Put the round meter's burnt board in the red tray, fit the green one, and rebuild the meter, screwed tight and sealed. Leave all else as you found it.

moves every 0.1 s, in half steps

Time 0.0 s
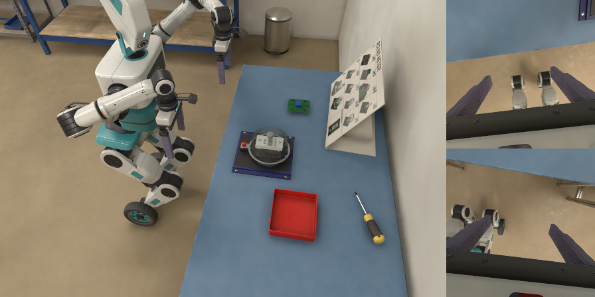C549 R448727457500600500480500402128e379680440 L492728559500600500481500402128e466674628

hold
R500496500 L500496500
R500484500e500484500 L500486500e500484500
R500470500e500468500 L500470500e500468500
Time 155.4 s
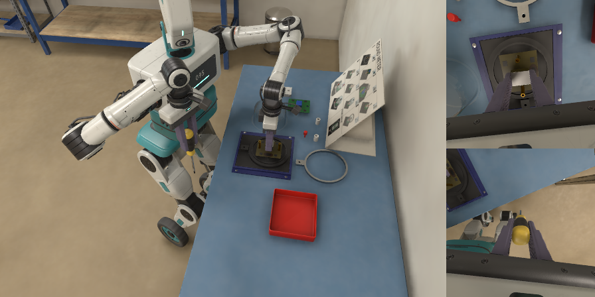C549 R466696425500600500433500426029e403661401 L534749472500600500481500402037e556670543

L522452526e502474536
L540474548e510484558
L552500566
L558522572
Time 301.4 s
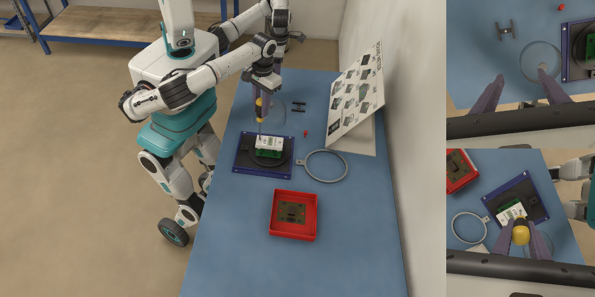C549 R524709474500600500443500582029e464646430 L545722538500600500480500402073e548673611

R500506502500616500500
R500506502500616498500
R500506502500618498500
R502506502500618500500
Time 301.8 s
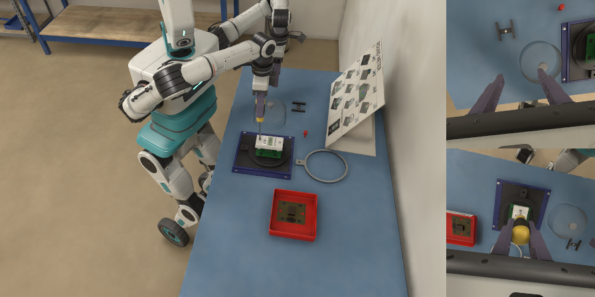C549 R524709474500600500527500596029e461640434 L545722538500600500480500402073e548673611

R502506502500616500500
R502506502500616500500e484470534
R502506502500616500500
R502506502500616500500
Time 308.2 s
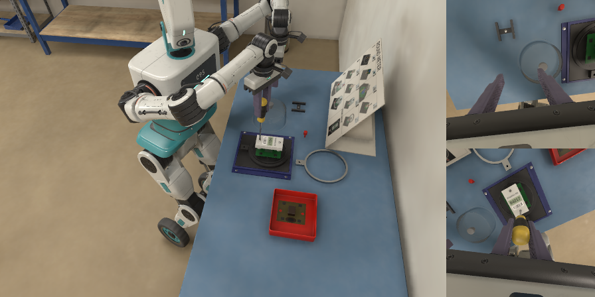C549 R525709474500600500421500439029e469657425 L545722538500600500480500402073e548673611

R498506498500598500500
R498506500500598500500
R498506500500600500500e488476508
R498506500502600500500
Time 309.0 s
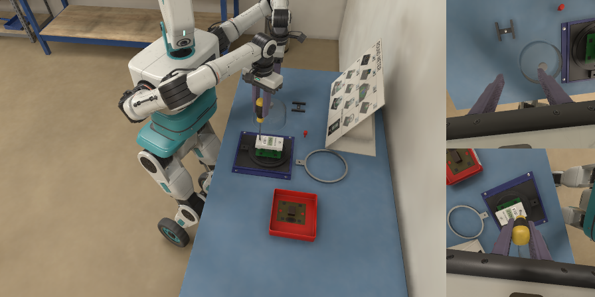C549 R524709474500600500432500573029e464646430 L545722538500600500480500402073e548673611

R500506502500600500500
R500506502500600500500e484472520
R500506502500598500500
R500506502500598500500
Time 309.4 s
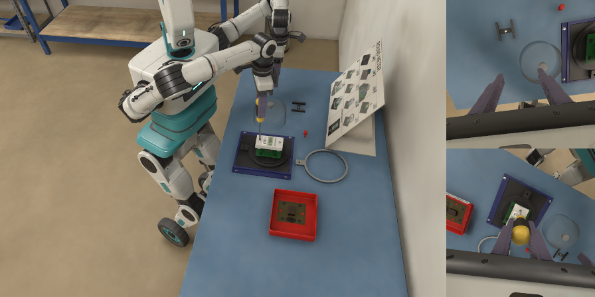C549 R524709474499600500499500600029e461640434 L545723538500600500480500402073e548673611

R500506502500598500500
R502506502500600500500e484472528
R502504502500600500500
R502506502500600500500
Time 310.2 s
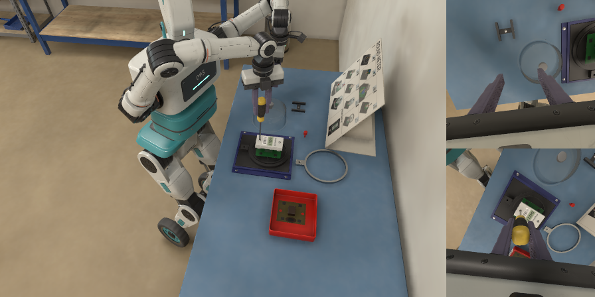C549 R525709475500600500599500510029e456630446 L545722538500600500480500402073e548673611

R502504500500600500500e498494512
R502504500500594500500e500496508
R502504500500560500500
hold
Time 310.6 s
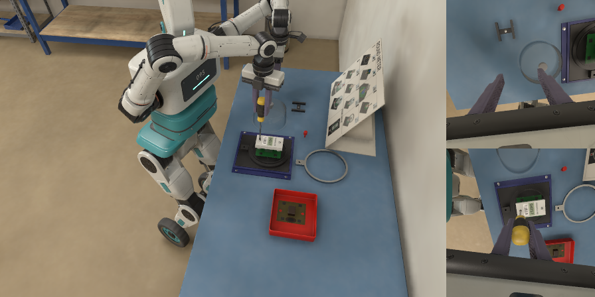C549 R525709475500600500588500452029e456629449 L545722538500600500480500402073e548673611

R500504500500506500500
hold
R500504498500502500500
R500502500500492500500
R500500500500482500500
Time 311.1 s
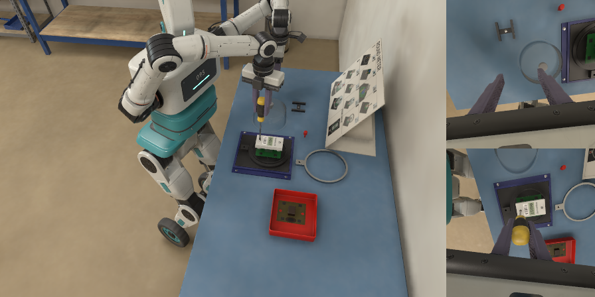C549 R525709475500600500588500453029e456629449 L545722538500600500480500402073e548673611

R500494500500484500500
R500490498
hold
R500496500500492500500
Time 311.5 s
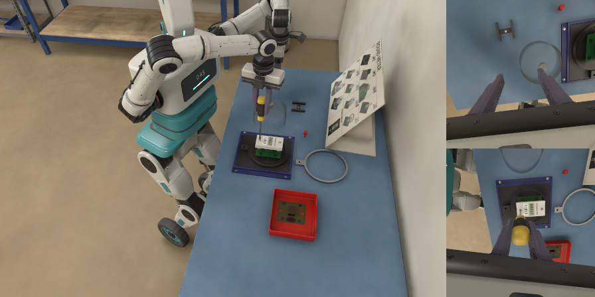C549 R525708475500600500591500459029e456629448 L545722538500600500480500402073e548673611

R500498502500452500500
R498500500500410500500
R498500498500394500500
R498500500500390500500
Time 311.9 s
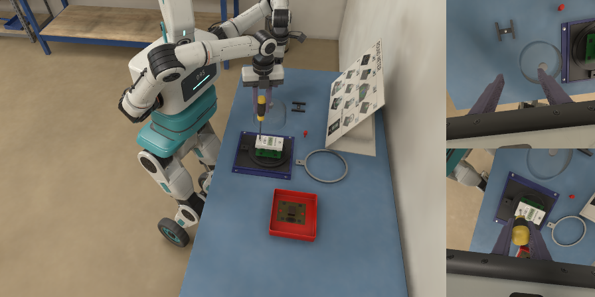C549 R525708475500600500599500515029e458633442 L545722538500600500480500402073e548673611

R498500500500390500500
R498500498500390500500e512526470
R498500498500388500500
R498500498500388500500
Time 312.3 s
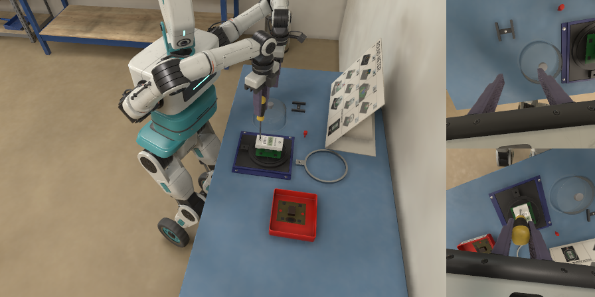C549 R524708475500600500554500584029e461639434 L545722538500600500480500402073e548673611

R500500498500390500500
R500500498500390500500e512526480
R500500498500388500500
R500500498500388500500
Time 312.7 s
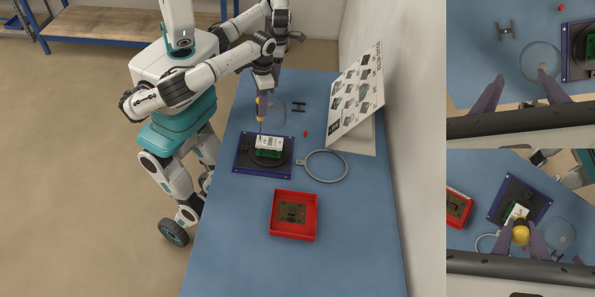C549 R524708474500600500472500596029e464646429 L545722538500600500480500402073e548673611

R502500498500390500500
R502500500500390500500e514524490
R502500500500388500500
R502500500500388500500
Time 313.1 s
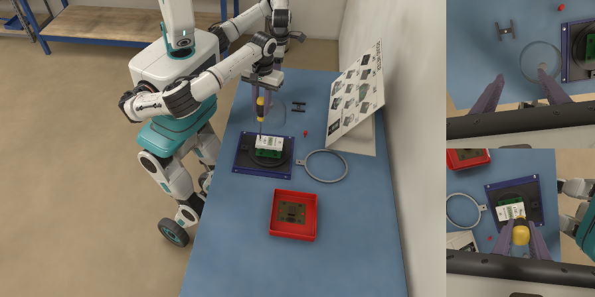C549 R525708474500600500409500542029e467652426 L545722538500600500480500402073e548673611

R502500498500388500500
R502500500498388500500e514522498
R502500502498390500500
R502500502498390500500
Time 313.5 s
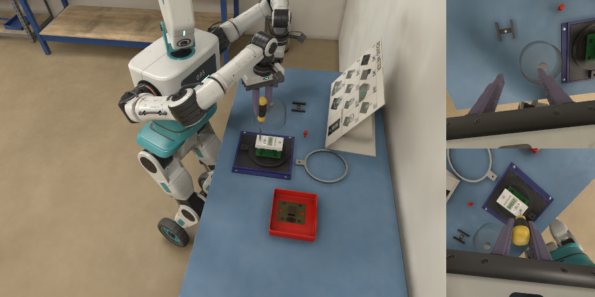C549 R525708474500600500409500459029e470658425 L545723538500600500480500402073e548673611

R502500502500388500500e504502502
R500502502500396500500
R500506500500436500500
R500514500500478500500
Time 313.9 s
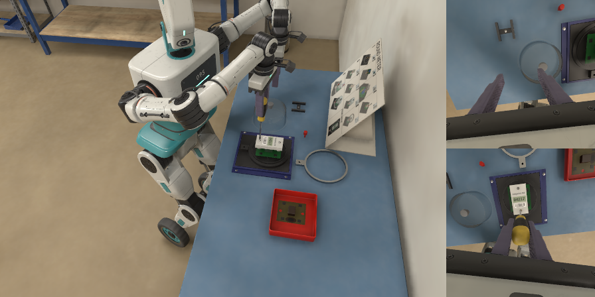C549 R525709474500600500457500410029e471660425 L545722538500600500480500402073e548673611

R500510500
hold
hold
hold
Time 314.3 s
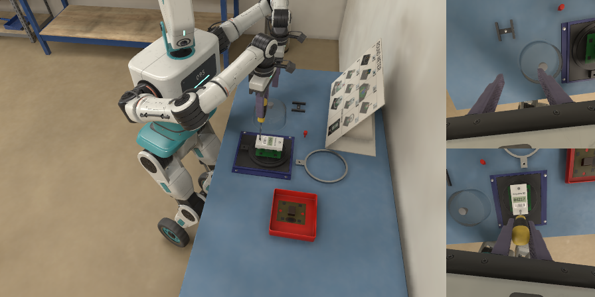C549 R525710474500600500458500409029e471660425 L545722538500600500480500402073e548673611

R500506500500542500500e494488502
R500506500500582500500
R500506498500596500500
R500506498500596500500e488478504
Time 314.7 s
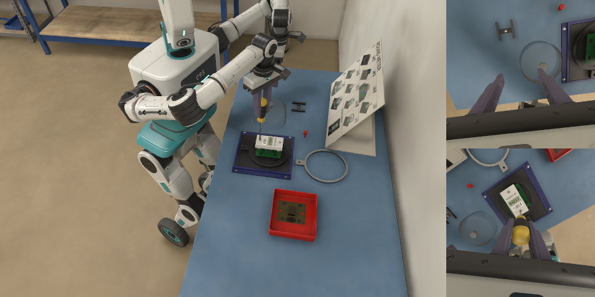C549 R525710474500600500416500445029e470657425 L545722538500600500480500402073e548673611

R500506500500574500500
R500506500500550500500
R500506500502540500500
R500506500502538500500
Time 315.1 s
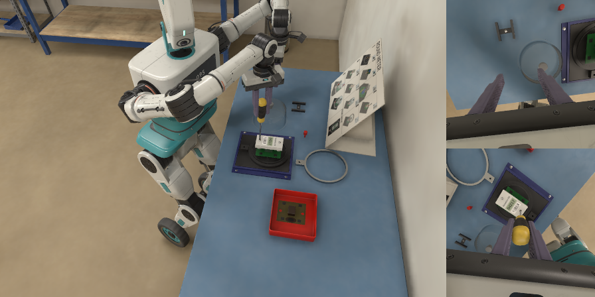C549 R525710474500600500402500478029e468654426 L545722538500600500480500402073e548673611

R500506500500536500500
R500500500500492500500
hold
hold
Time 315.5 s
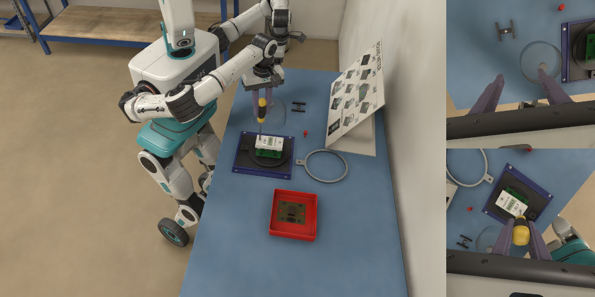C549 R525710474500600500403500477029e468654426 L545723538500600500480500402073e548673611

hold
hold
R500502500500546500500
R498504500500582500500
R500504500500560500500
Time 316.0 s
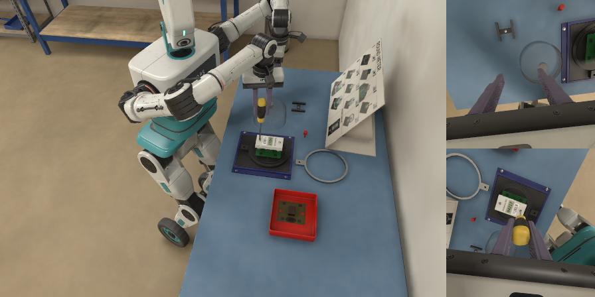C549 R525710474500600500400500507029e467653426 L545722538500600500480500402073e548673611

R500504500500522500500
R502502498500492500500
R502500498500478500500
R502494498500482500500
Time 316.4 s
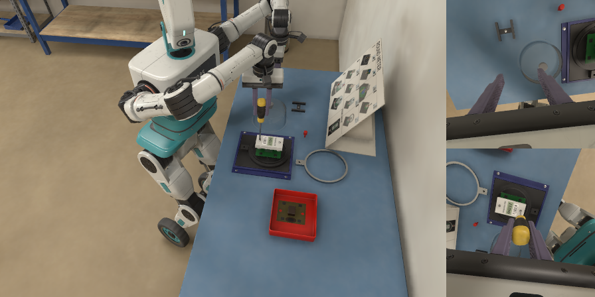C549 R525710474500600500400500508029e467653426 L545722538500600500480500402073e548673611

R500490500500492500500e496492504
hold
hold
hold
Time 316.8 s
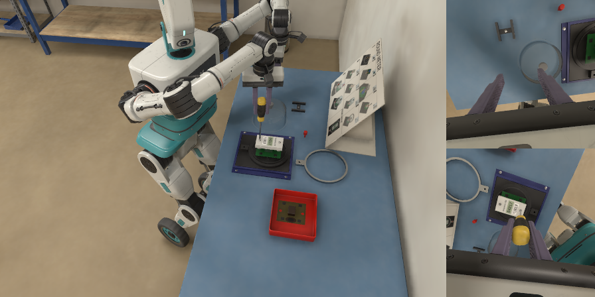C549 R525708474500600500400500504029e467652427 L545722538500600500480500402073e548673611

R500494500 L500476500
R500488500502496498500 L500452500
R506486496506484486500 L500440496
R512486490510468472500 L500440490500498502477
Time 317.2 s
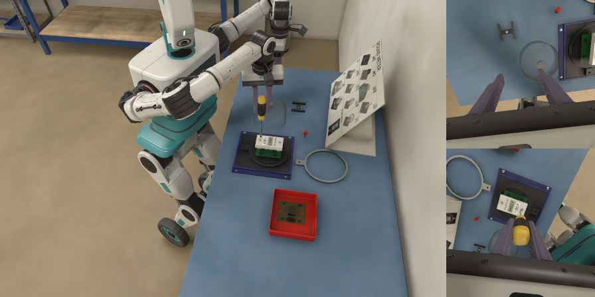C549 R525706473504600502400504499029e465652425 L545714537500600500480500402073e548670609

R514486488514454460500 L498450472498492514500
R516482488518444454500 L496464454494482528500
R516478488518440452500 L494478434488472544500e514490466
R516478488518444452500 L494486416484462556500
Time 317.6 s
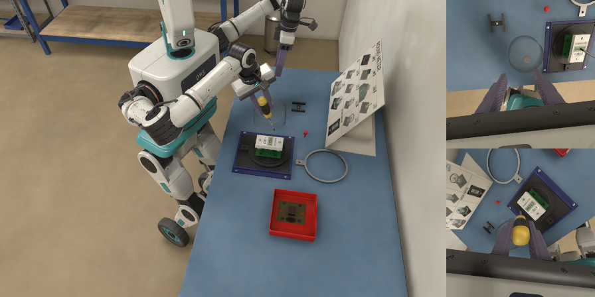C549 R529703471533592521416539463029e452661408 L544705528480598494493492401050e550666602

R512482492514454460500 L494490406482458562500
R508486494510466472500 L496492400482458564500
R504492498504482486500 L498492396482458564500
R500498500 L500490396482458562500
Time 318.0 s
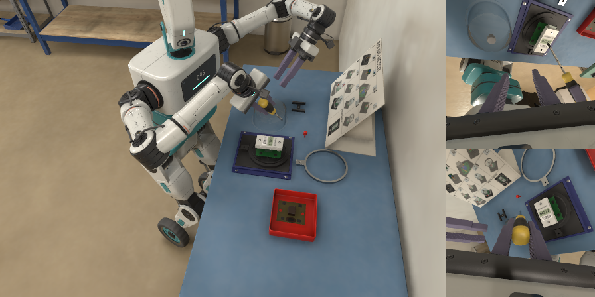C549 R531699469545581539439559448029e444672400 L543703506442576470531487406050e556672593

R500500502500500500500 L502486398482458562500e516538482
L504486402482458560500e512540490
L506488418486466548500e510538492
L506490442488476534500e506530498
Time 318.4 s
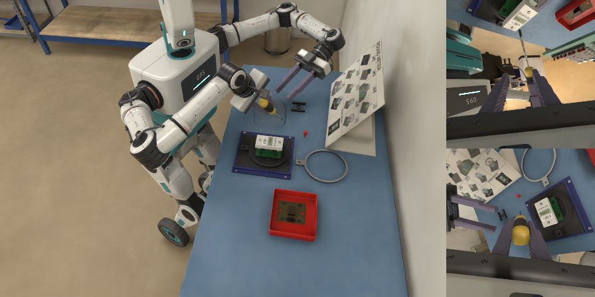C549 R531700469545581539439559448029e445672400 L544700485429543444560497420050e559680589

R498500500 L502494470492486518500
hold
L498500500
L498500500500500500500
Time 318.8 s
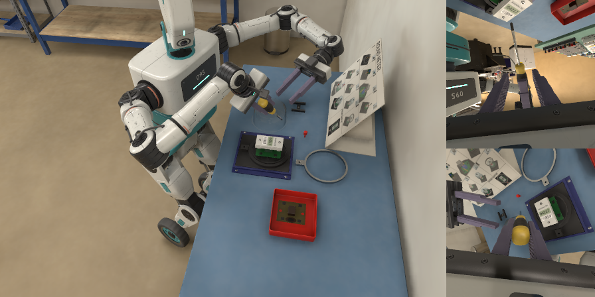C549 R531700469545581539439559448029e444672400 L544699481429535439565500424050e559682590

L500500500
hold
L498502498
L484510488
L470520478
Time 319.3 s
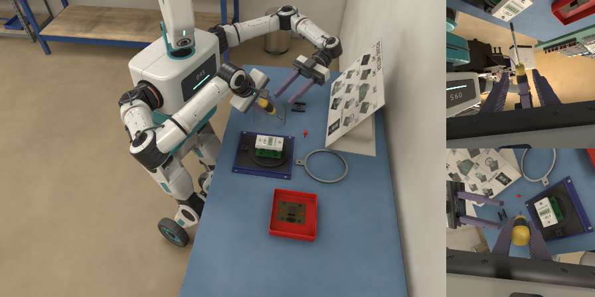C549 R531700469545581539439559448029e444672400 L542701479429535439565500424050e559683589

L462524470
L462522468
L466518472
L474512476
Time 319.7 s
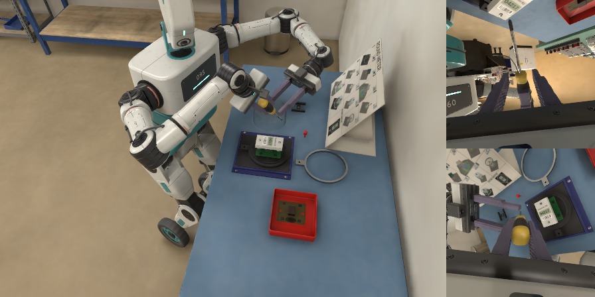C549 R531700469545581539439559448029e444671400 L534705473429535439565500424050e560684586

L486506486
hold
hold
L500500500500500500460
L500500500500500500460
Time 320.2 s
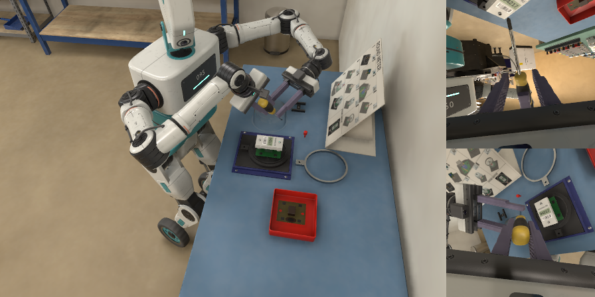C549 R531700469545581539439559448029e444671400 L533706472429535439565500424050e561685585

L500500500500500500460
L500500500500500500460
L500500500500500500473
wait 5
R500500500500500498521
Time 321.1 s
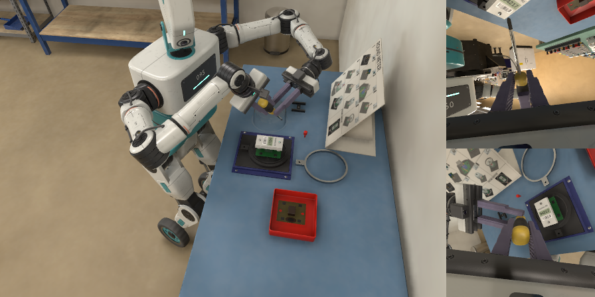C549 R531700469545581539439559448029e444671400 L533706472429535439565500424027e561685585

hold
hold
hold
hold
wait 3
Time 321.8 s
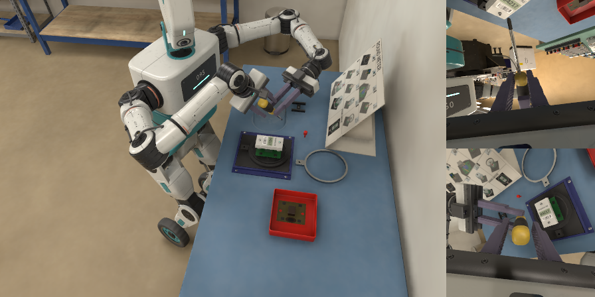C549 R531700469546580539439560448050e444672400 L533706472429535439565500424027e561685585

R486476488
R472450476e472482496
R460430466e466474498
R454422460e462476496 Le498494502
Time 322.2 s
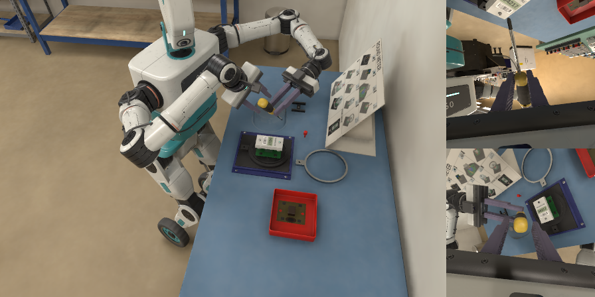C549 R524688464546580539439560448050e439668399 L533706472429535439565500424027e561685585

R444434450e452486492
R432458444500498502500
R428492442496494504500
R428522444492490506500
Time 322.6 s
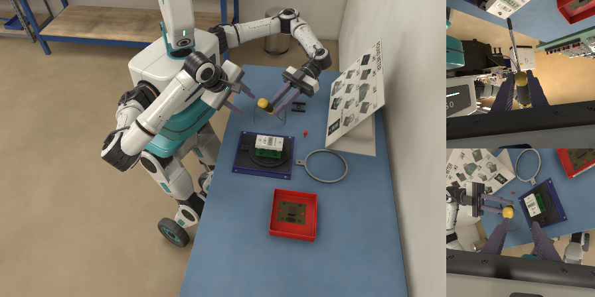C549 R509681451544581538440558445050e427669397 L533706472429535439565500424027e560684585

R432544452484484510500
R438558460478476514500
R442566464474472516500
R440570464474470516500e478514496
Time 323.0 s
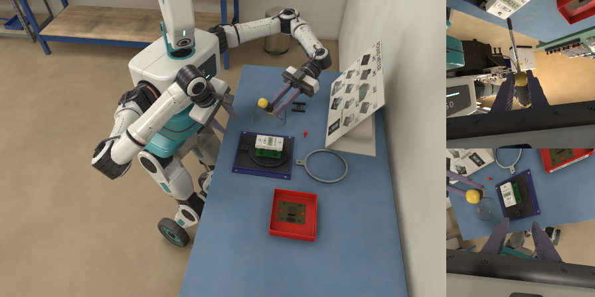C549 R495694442529590531447542426050e419674395 L533706472429535439565500424027e560684585

R440570464474472516500e476514496
R440566462474472516500e478516496
R440566462474472516500e478514498
R442566462474472516500
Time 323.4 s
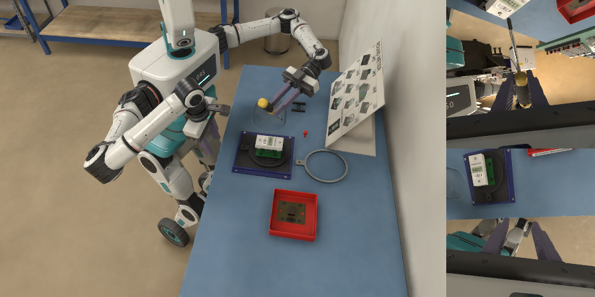C549 R482709434513598517461521410050e413677394 L533706472429535439565500424027e560684585

R442566462474472516500
R444562464476474514500
R454550470480478512500
R466536478486484510500
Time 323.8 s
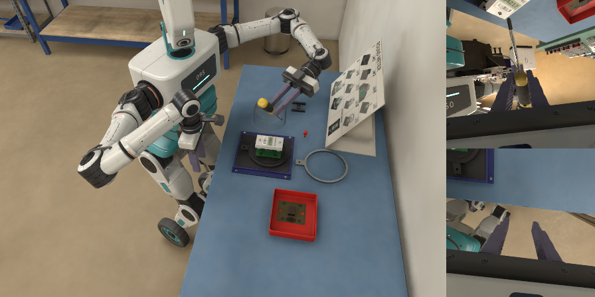C549 R471722427502600502478503402050e408682394 L533706472429535439565500424027e560684585

R482520488492492506500
hold
hold
hold
B500500498
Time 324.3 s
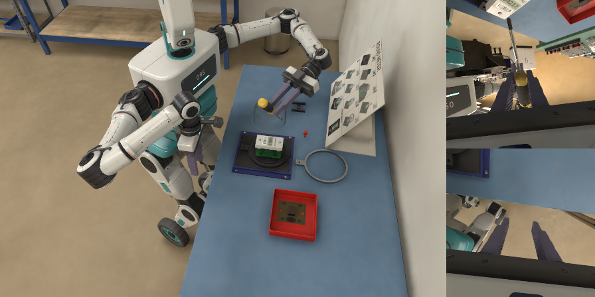C549 R469723426500600500480500402050e407683394 L533706472429535439565500424027e560684585

B500500490
B500500479
B500500469
L498500498 B500500459
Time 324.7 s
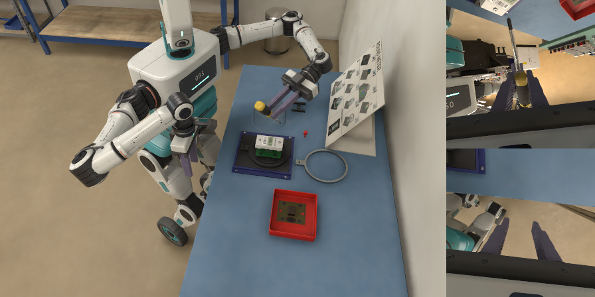C549 R463723425500600500474500403050e399683396 L530706466425535443561500420027e564684578

R498500500 B500500450
B500500442
B500500436
B500500430
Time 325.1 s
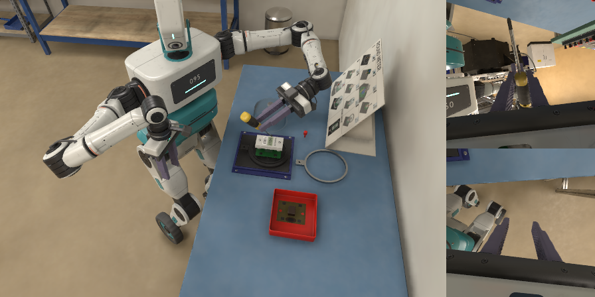C549 R445723422500600500458500409050e377683405 L518706452417535457546500411027e571684556

B500500426
R498500500 L498500500 B500500424
B500500423
B500500423
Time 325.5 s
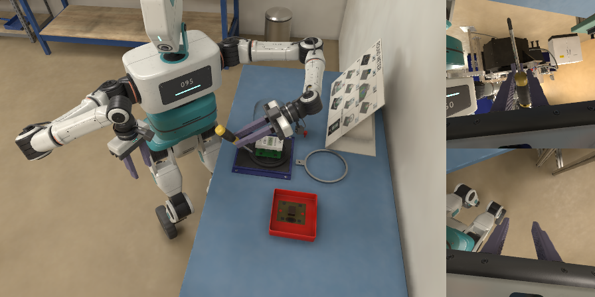C549 R420723424500600500438500422050e350683423 L498706436409535478524500403027e574684525

B500500425
B500500429
B500500434
B500500440
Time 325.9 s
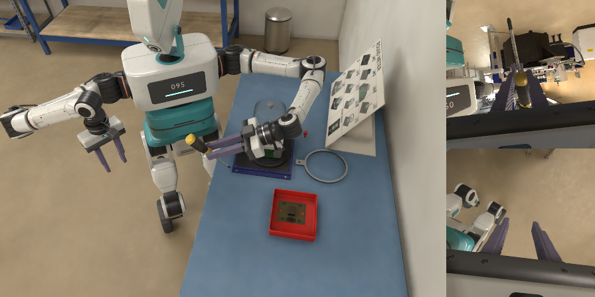C549 R398723431500600500422500437050e330683446 L476706426406535498502500400027e570684495

B500500447
B500500456
R502500500 L502498500 B500500465
B500500475
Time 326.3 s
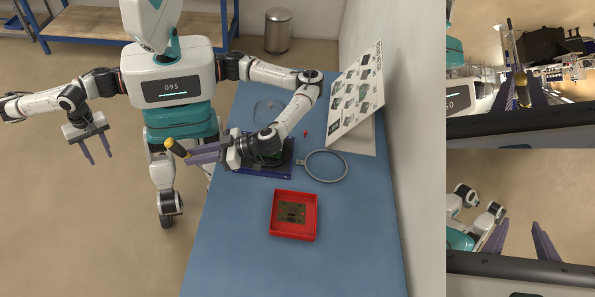C549 R385723438500600500414500449050e319683462 L462706422407535512488500401027e565684478

R502500498 B500500486
L502500500
hold
L502500500
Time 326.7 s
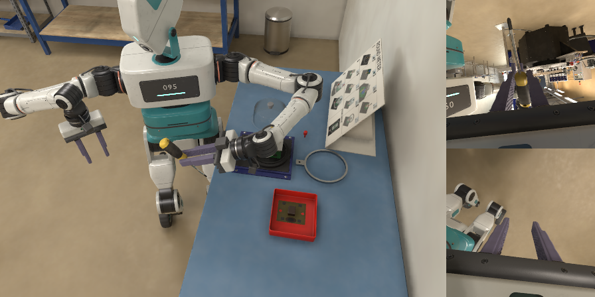C549 R383723439500600500413500451050e318683465 L460706421407535514485500401027e563684475

hold
hold
L526510494504490496500
L556520488508480492500
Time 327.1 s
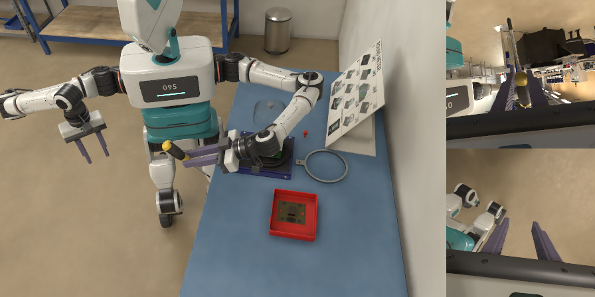C549 R383723439500600500413500451050e318683465 L464707420408537509491502400027e565684476

L580526484510474490500
L592534482512470488500
L598536480514468486500
L598536480514466486500e526498558
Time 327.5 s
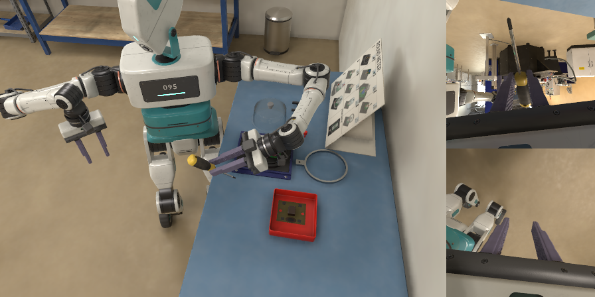C549 R383723439500600500413500451050e318683465 L484715416411545492515511402027e572685489

L600536480514466486500e522496556
L600536480514466486500e516498546
L600536480514466486500
L600536480514466486500
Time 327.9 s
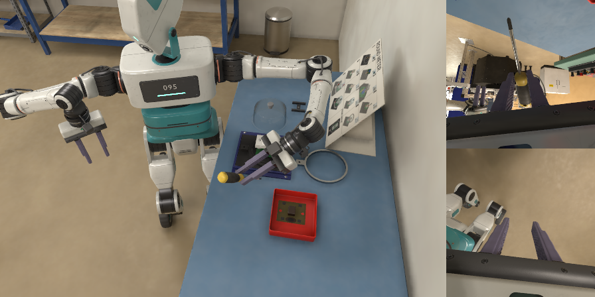C549 R383723439500600500413500451050e318683465 L506723411421556475542519411027e576685501

L602536482514466486500
L602536482514466486500
L602536482514466486500
L602536482514466486500
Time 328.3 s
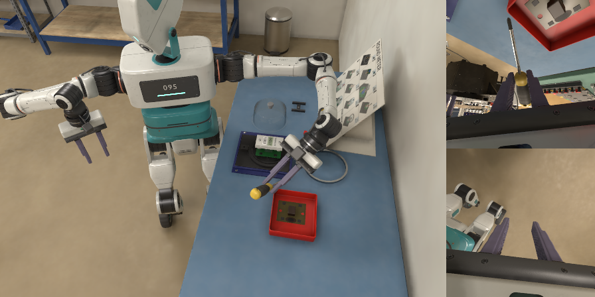C549 R383723439500600500413500451050e318683465 L529731407436567463565522427026e578686507

L604536484514466486500e502496512
L604536484514466486500e500490506
L604536484514466484500e500498500
L602536484514466484500e498496494
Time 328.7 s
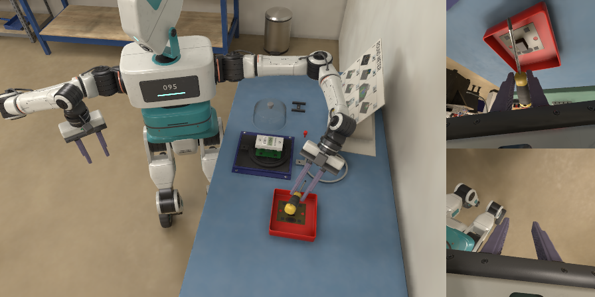C549 R383723439500600500413500451050e318683465 L552739404454577456584521449026e578686509

L604536486514466486500e498494490
L604534486514466486500
L604536488514466486500
L604536486514466484500
